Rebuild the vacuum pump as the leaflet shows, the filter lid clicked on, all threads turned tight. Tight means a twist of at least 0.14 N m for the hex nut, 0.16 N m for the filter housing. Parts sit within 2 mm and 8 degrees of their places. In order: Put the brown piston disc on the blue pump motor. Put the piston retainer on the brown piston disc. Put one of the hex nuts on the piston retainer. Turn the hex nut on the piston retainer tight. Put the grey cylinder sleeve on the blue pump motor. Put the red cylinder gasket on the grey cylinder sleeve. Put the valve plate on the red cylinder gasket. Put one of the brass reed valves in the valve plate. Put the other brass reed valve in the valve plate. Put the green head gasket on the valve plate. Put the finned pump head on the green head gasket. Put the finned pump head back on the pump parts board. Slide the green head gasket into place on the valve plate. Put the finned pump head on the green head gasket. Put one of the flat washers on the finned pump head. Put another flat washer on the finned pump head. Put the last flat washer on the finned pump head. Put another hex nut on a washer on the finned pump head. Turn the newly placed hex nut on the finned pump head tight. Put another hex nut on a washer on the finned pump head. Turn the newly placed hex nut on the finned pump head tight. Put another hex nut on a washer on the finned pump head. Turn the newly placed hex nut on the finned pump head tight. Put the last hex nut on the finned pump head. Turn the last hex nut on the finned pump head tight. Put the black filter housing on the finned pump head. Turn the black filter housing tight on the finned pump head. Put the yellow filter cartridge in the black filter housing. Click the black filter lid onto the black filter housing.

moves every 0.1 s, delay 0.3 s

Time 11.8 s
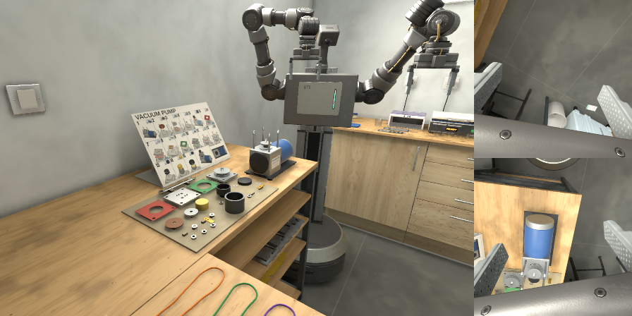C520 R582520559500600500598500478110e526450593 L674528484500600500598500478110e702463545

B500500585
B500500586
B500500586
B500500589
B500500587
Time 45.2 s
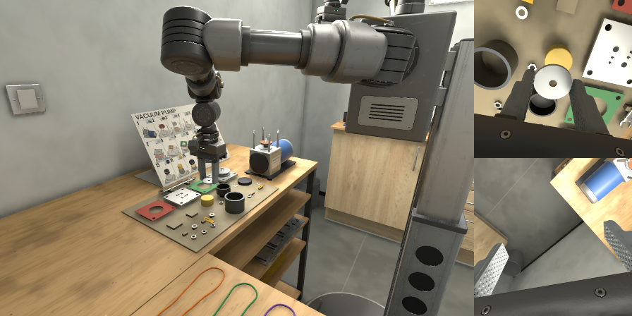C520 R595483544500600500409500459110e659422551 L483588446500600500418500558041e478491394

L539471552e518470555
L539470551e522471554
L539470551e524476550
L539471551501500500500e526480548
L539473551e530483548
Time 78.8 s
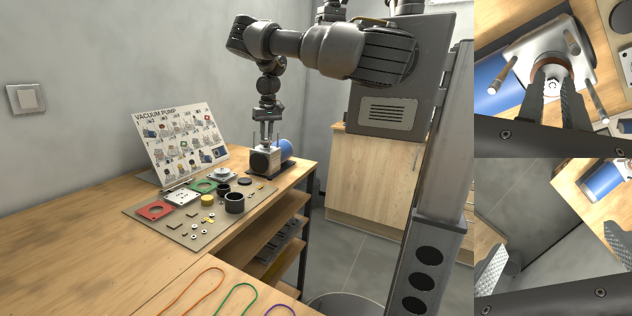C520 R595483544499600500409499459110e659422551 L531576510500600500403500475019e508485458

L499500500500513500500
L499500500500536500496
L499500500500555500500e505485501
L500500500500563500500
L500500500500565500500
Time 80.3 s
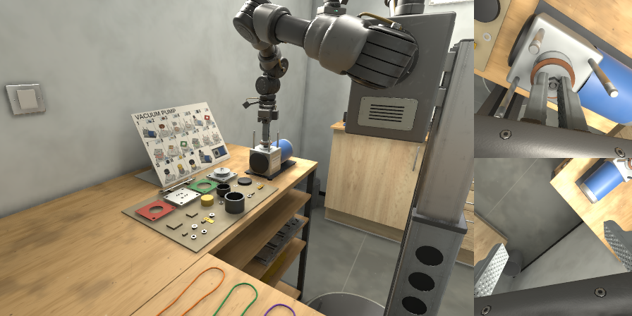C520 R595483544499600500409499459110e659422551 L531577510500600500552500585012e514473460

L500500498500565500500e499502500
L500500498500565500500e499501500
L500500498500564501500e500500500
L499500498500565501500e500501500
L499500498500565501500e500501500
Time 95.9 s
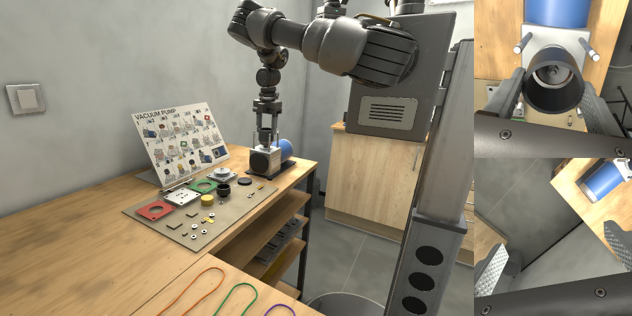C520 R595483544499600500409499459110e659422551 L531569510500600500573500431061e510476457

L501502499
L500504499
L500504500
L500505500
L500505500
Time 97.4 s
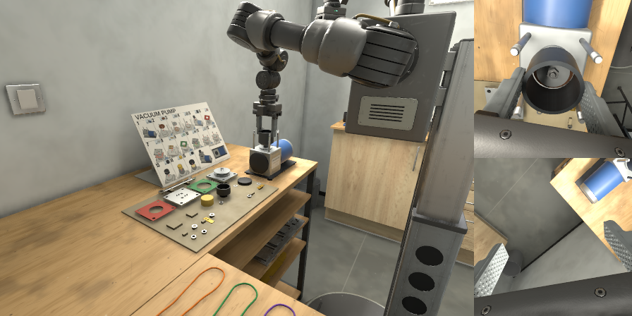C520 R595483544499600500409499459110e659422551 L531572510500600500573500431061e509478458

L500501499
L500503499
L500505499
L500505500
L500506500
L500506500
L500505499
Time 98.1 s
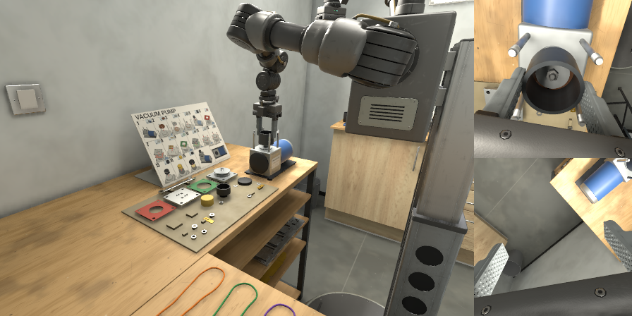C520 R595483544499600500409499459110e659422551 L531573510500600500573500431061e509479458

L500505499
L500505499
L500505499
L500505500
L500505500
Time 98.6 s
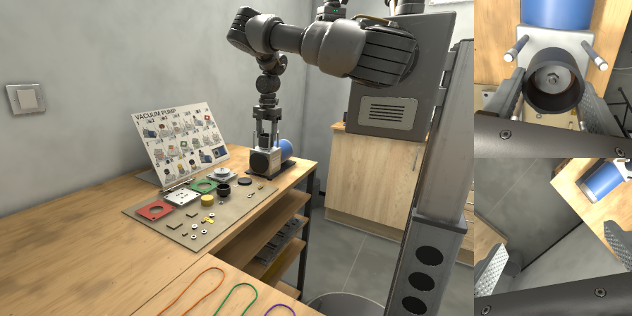C520 R595483544499600500409499459110e659422551 L531576510500600500573500431061e509481458

L500504499
L500502499
hold
hold
L500500499500500500510
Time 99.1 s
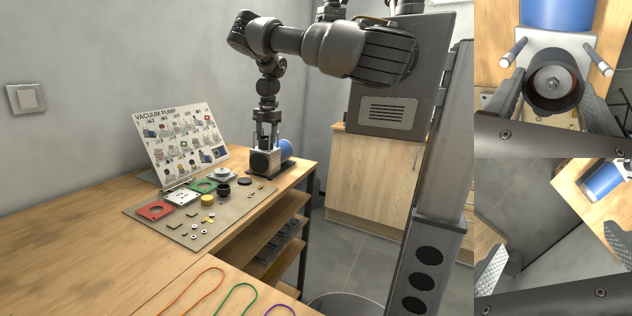C520 R595483544499600500409499459110e659422551 L531578510500600500573500431061e509482459

L500500499500500500508
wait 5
L500500500
hold
hold
L501491500
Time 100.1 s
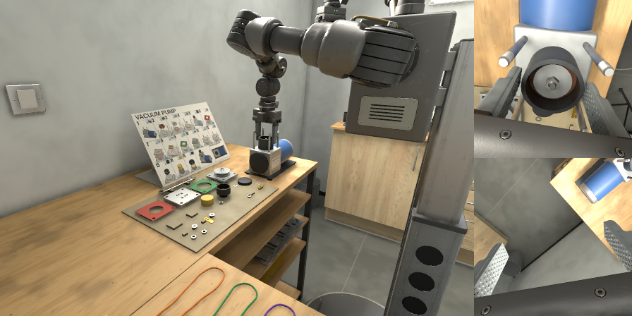C520 R595483544499600500409499459110e659422551 L531578510500600500573500431069e509482459

L501481500
L500468500
L497462497500498500537
L483464485500484500500
L466472470500468500500e477478466
L452486459500455500500e468485455
L446498453500449500500e464497451
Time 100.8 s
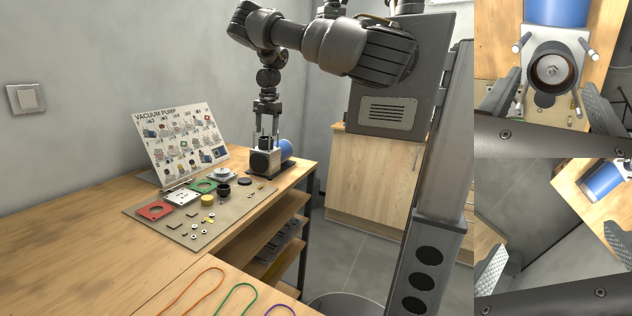C520 R595483544499600500409499459110e659422551 L530566509500600500574500433082e508473454

L445511452500447499500e463512450
L446519453500446499500
L448524454499447500500
L449526455499447500500
L448528454500447500500
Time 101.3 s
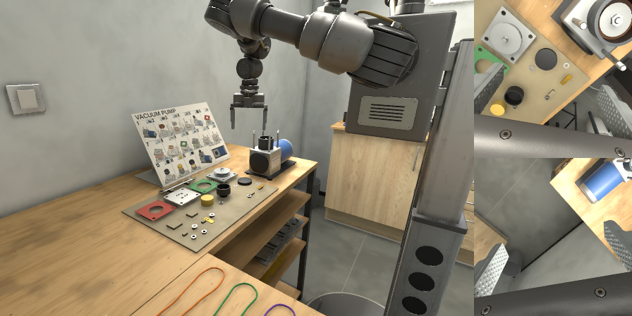C520 R595483544499600500409499459110e659422551 L506563489500600501600500506106e490473430

L447529453500446500500
L447528454500446500500
L448528454500446500500e490523461
L448527454500447501500
L449527455499447501500
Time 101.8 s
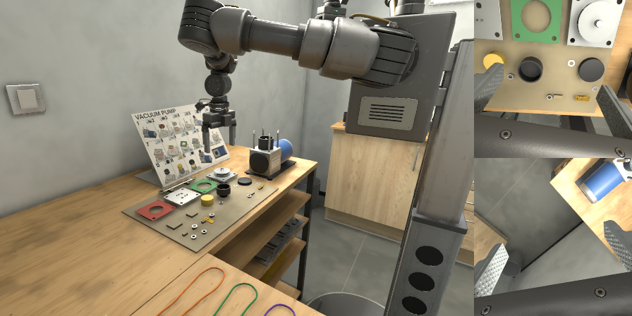C520 R595483544499600500409499459110e659422551 L481576466501600500557500582106e480487408

L448527455499447500500
L447528454500446500500
L449528455500448501500
L453529458500451501500
L465529470500464501500
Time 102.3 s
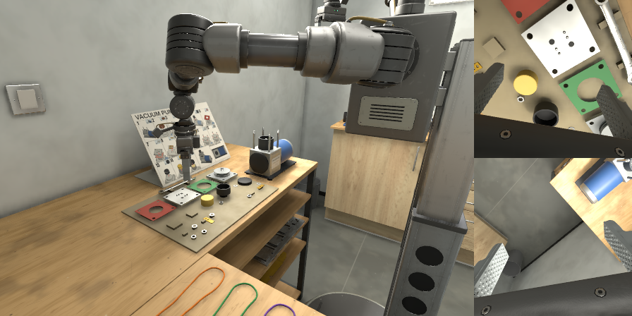C520 R595483544499600500409499459110e659422551 L455590444501600500469501595106e477498392

L479527483500479501500
L491517495500492501500
hold
hold
L501499500500500500500
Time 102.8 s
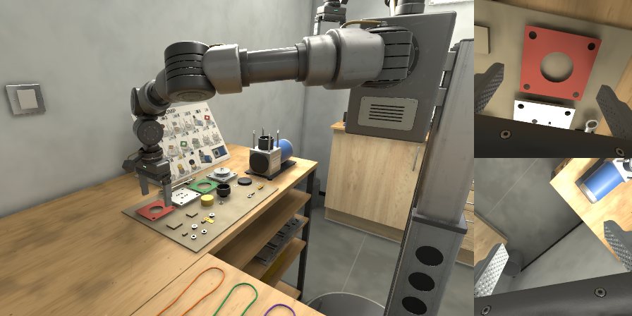C520 R595483544499600500409499459110e659422551 L438604428501600500419501559106e478509390

hold
L500503501
L501508502
L501513502
L501514501
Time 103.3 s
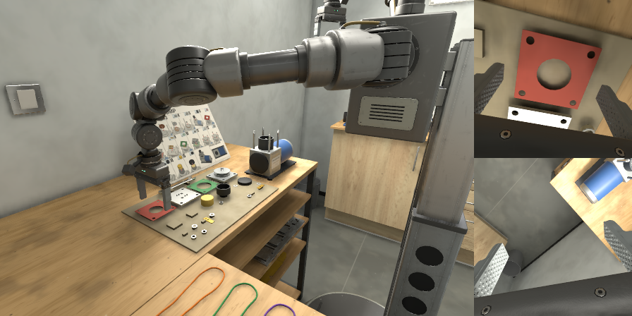C520 R595483544499600500409499459110e659422551 L438604428500600500419500558106e478509391

L500511501
L500506500
L500502500500500500480
hold
hold
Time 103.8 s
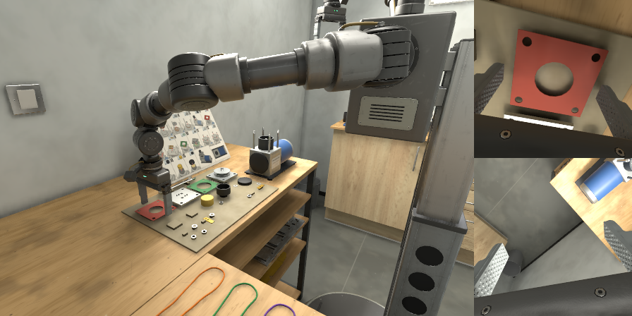C520 R595483544499600500409499459110e659422551 L438610429500600500419500559106e478513393

hold
hold
hold
L500500500500500500495
hold
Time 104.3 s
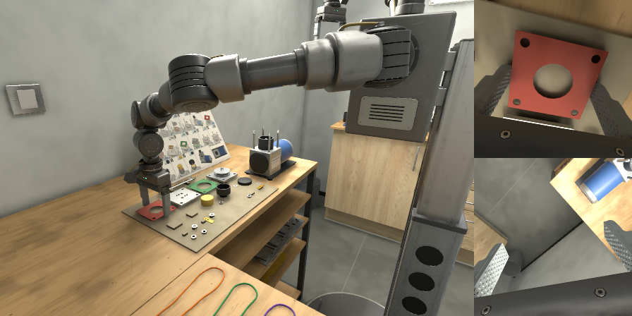C520 R595483544499600500409499459110e659422551 L438610429500600500419500559091e478513393

hold
L502486502
L507473506e498480492
L521464518e497475492
L537465530e498478497
L547466541e499475507
L550469544e499474516
L550471545e501470525
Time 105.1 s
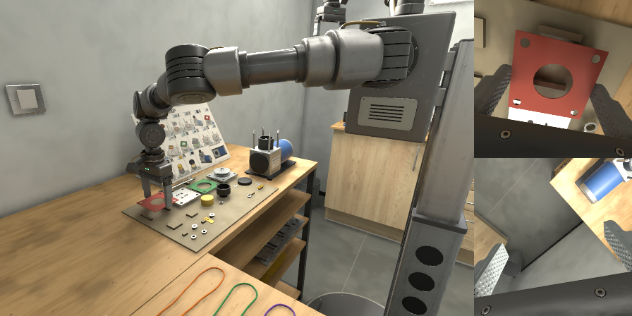C520 R595483544500600500409500459110e659422551 L443600434500600500419500559091e477505390

L551472544e503469530
L551470544e505469533
L552471544e507473535
L551471544e511471540
L551471544e514472543
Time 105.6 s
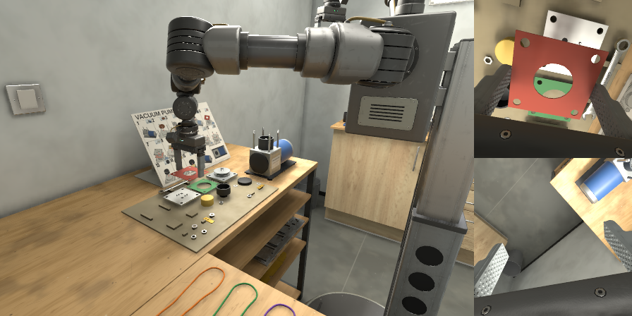C520 R595483544500600500409500459110e659422552 L467585455500600500419500559091e478491402

L551471544e517473544
L551471544e521472544
L551471544e524474545
L551472545e527478545
L552477546e529485546
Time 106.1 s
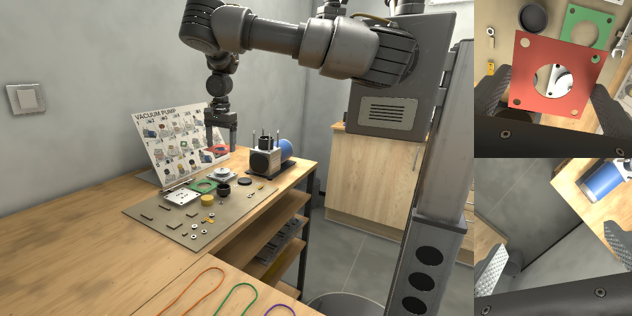C520 R595483544500600500409500459110e659422551 L492571476500600500419500559091e486477422

L553483546e532491547
L553490546e538489548
L550498543e540492545
L539509533e531501535
L524516520
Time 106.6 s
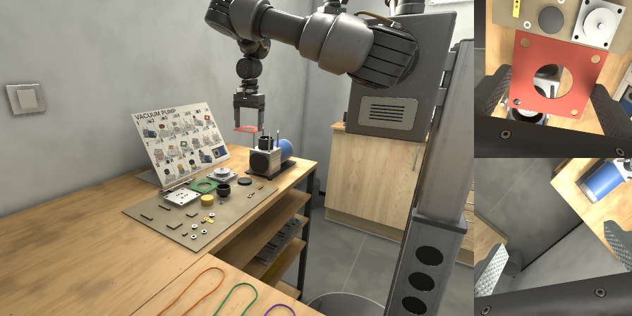C520 R595483544500600500409500459110e659422551 L517560498500600500419500559091e501470446

L510513509
hold
hold
hold
hold
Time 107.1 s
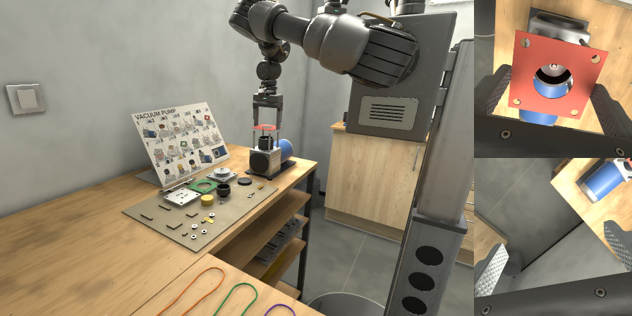C520 R595483544499600500409499459110e659422551 L532564510500600500419500559091e511472457

L500501500
L499502500
L498503500
L499504500
L500505500
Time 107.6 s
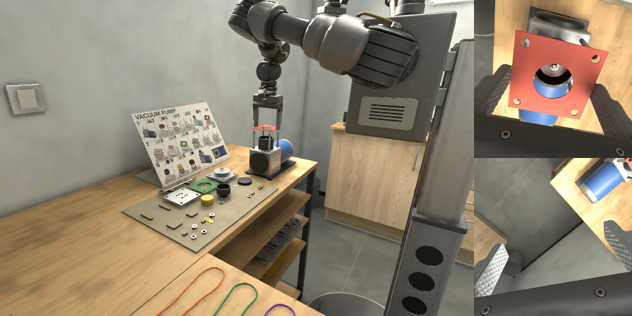C520 R595483544499600500409499459110e659422551 L531564510500600500419500559091e510472457

L500506500
L500506500
L500506500
L500506499
L500505499
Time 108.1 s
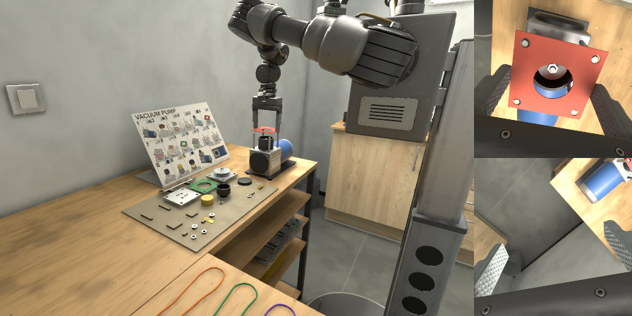C520 R595483544499600500409499459110e659422551 L531566510500600500419500559091e510474457

L500505499
L500505499
L500506500
L500506500
L500500500
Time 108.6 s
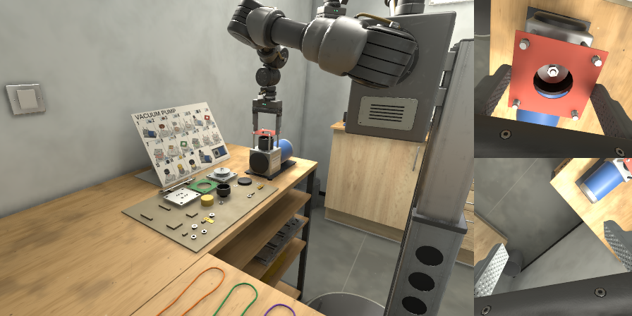C520 R595483544499600500409499459110e659422551 L531569510500600500419500559091e510476457

hold
hold
hold
hold
L500499499
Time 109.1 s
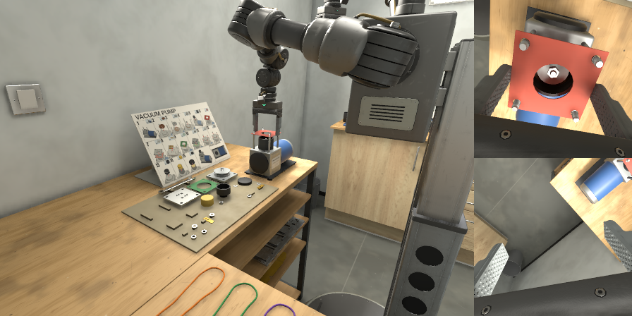C520 R595483544499600500409499459110e659422551 L531570510500600500419500559091e510476458

hold
L500499500501500500500
L500500500
L500502500
L500505500
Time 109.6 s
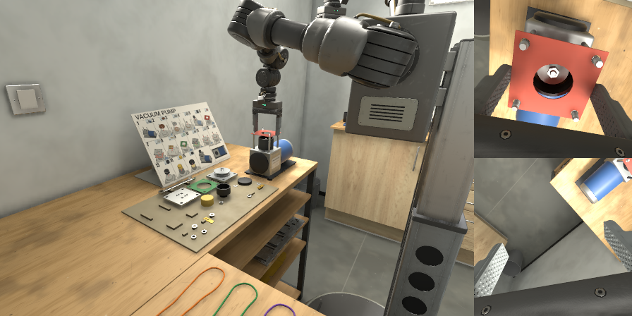C520 R595483544499600500409499459110e659422551 L531569510500600500419500559091e510476457

L500506500
L500506500
L500505500
L500506499
L500506499
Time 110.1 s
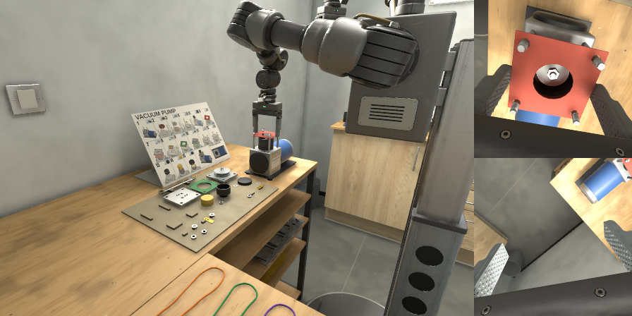C520 R595483544499600500409499459110e659422551 L531571510500600501419500559091e509477458

L500505499
L500502500
hold
hold
L500500500500500500510
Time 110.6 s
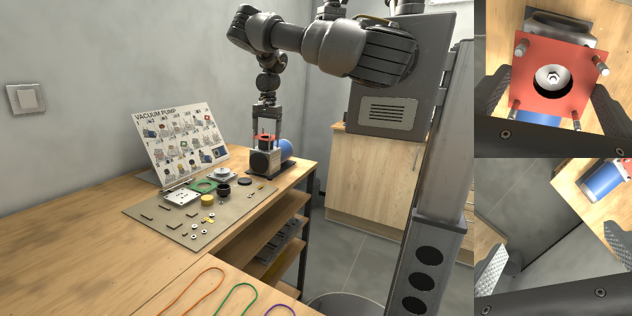C520 R595483544499600500409499459110e659422551 L531574510500600501419500559091e509479458

L500500500500500500507
hold
hold
hold
hold
L500483499
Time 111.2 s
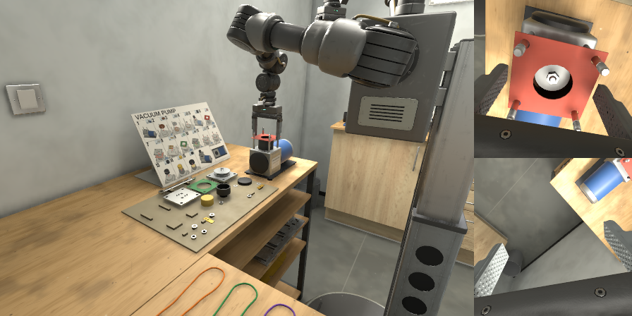C520 R595483544499600500409499459110e659422551 L531574510500600501419500559098e509479458

L498467497500501500504
L484462487500510500500
L468472474500519500500
L454490464500526500500e473483461
L449508460500528500500e471492459
L449521460500528500500
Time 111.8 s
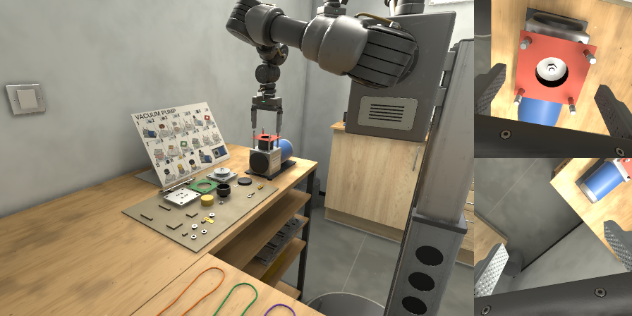C520 R596483544499600500409499459110e659422552 L528563508500600501424500565102e506470451

L450525461500528500500
L452527462499529500500
L452528461499529500500
L452528461500529501500
L451527461501529501500e480520465
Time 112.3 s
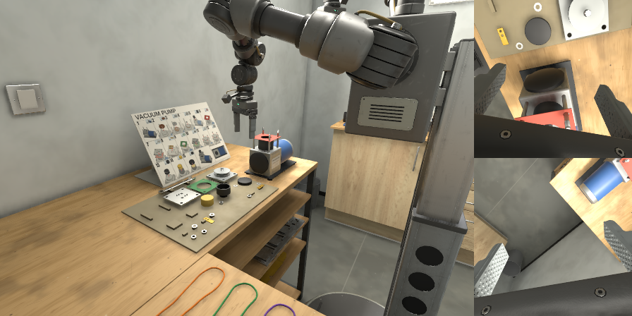C520 R595483544500600500409499459110e659422551 L503569489501600501462500592102e492471432

L451527461500529501500e480527464
L451528461500529500500e481533463
L451528462500529500500e485530466
L451528462500529501500e489528471
L453528464500529501500e492527476
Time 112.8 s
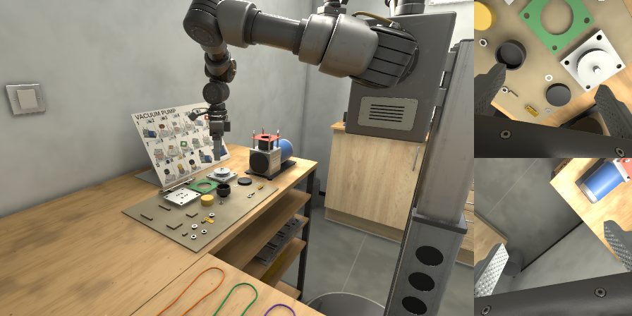C520 R595483544499600500409499459110e659422551 L479582470501600500510500600102e482482415

L457528466500527501500e494527480
L469528475500519501500e496526487
L482525485500511501500e498524493
L493516495e498517498
L498506499
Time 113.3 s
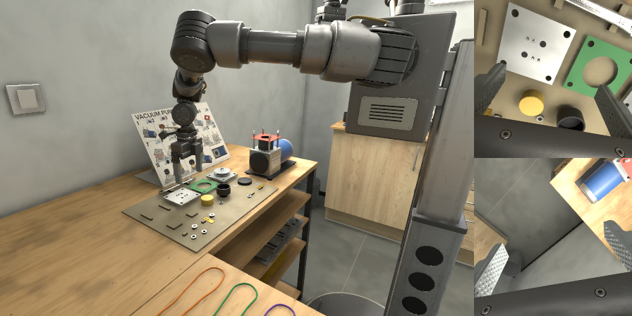C520 R595483544499600500409499459110e659422552 L457596452501600500554500584102e478495404

hold
hold
hold
L501505500
L502511500500500501500
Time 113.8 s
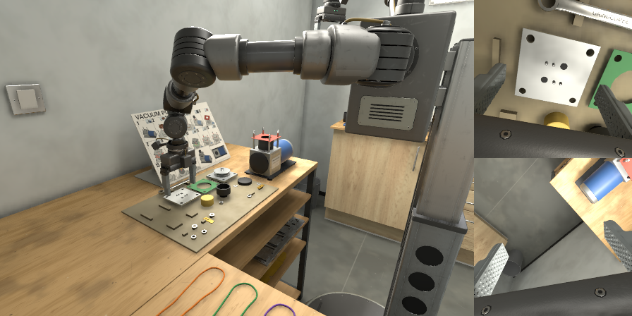C520 R595483544499600500409499459110e659422552 L454602450500600500559500581102e478500403

L502518500
L500520500
L500515500
L500507500500500500482
hold
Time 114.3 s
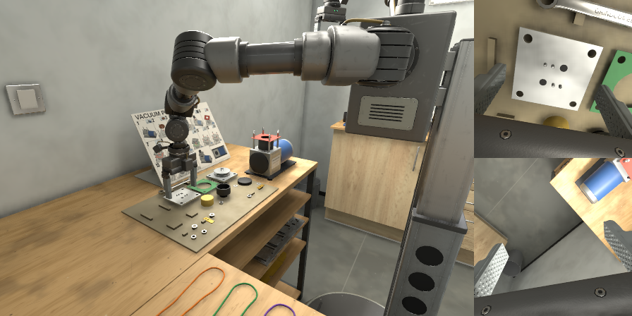C520 R595483544499600500409499459110e659422552 L454607450499600500559501581102e478504404

hold
hold
hold
hold
L505487504
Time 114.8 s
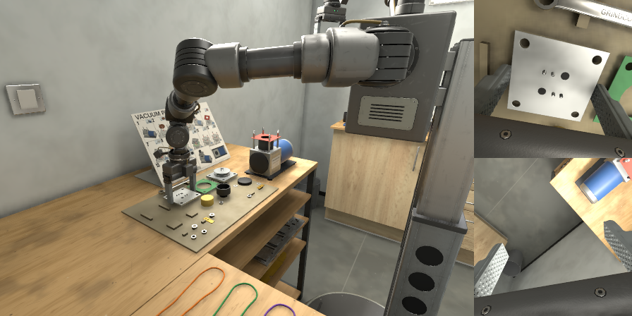C520 R595483544499600500409499459110e659422552 L454610450499600500559501581091e479505405

L512474509500500500490
L526463521
L540459531
L549457538
L550458540e507471526
L550458540
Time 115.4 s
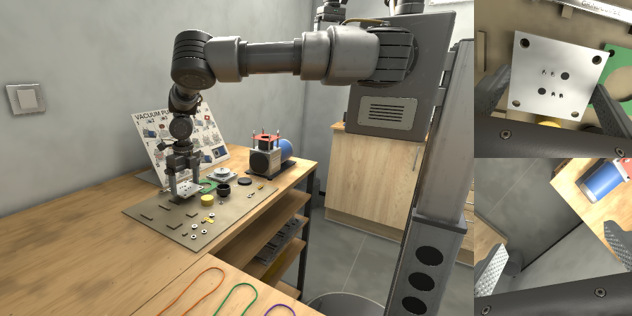C520 R595483544500600500409500459110e659422552 L461600455499600500559501581091e479497406

L550458540
L550458539
L551459539e520467539
L550459539500500499500e525464541
L551460541e528467541
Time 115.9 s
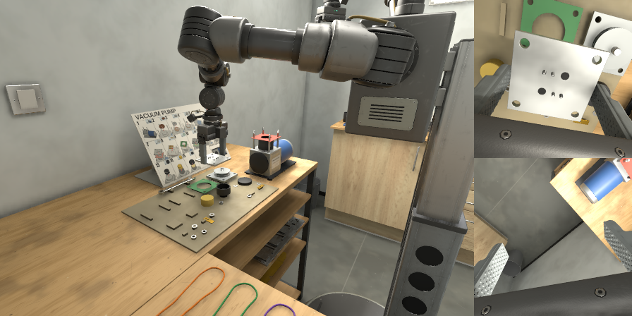C520 R595483544500600500409500459110e659422551 L485579474499600500559501581091e483484420

L554467542e533471543
L556476544e537476546
L556487544e539487548
L554496543
L543508534
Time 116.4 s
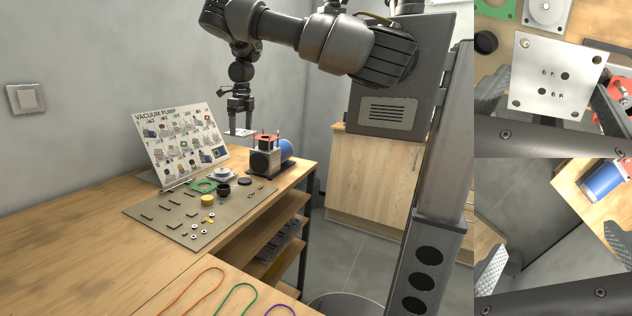C520 R595483544500600500409500459110e659422551 L510561494499600500559501581091e498469441

L527516521
L512514509
hold
hold
hold
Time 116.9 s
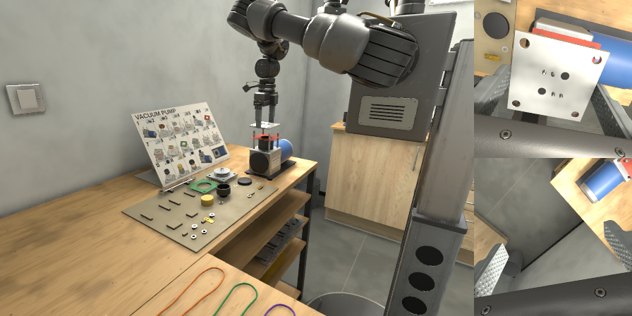C520 R596483544499600500409499459110e659422551 L531563510500600499559501581091e510472457

hold
L500500500
L500501500
L499503499
L499504499
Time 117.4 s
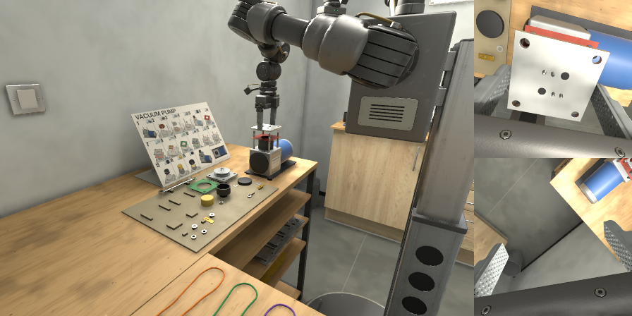C520 R595483544499600500409499459110e659422551 L531564510500600500559500581091e510472457

L500505499
L500506500
L500506500
L500499500
hold
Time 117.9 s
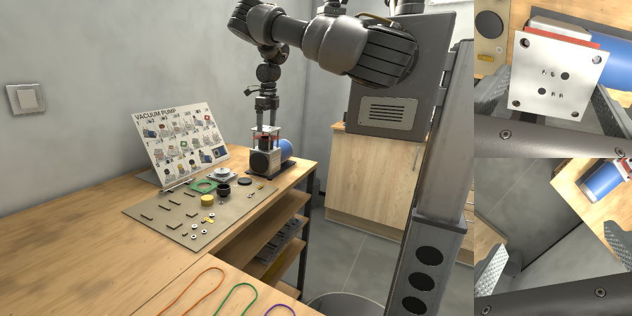C520 R595483544499600500409499459110e659422552 L531566510500600500559500581091e510474457

hold
hold
hold
hold
hold
